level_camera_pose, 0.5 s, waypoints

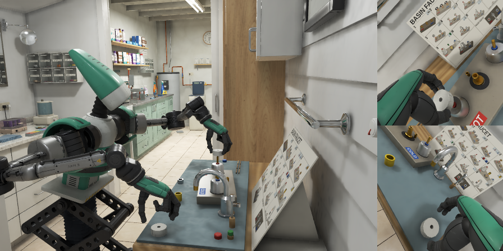R -98 408 832, 1 100 0, 97 -1 24, 65, tips 15 7 124, 24 87 126, 7 87 126, -10 41 66, -21 39 59. L 117 330 1263, 3 100 1, -90 2 43, 39, tips 15 -18 124, 24 -72 125, 6 -72 125, -10 -43 56, -22 -42 51. Base. Camera 470, 0 17 99, 100 2 0
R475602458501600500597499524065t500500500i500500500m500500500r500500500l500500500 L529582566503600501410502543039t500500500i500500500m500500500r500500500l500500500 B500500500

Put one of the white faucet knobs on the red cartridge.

R475602458501600500597500524065i500501500 L529586566504600503410502543024t501488498i499506499m500507498
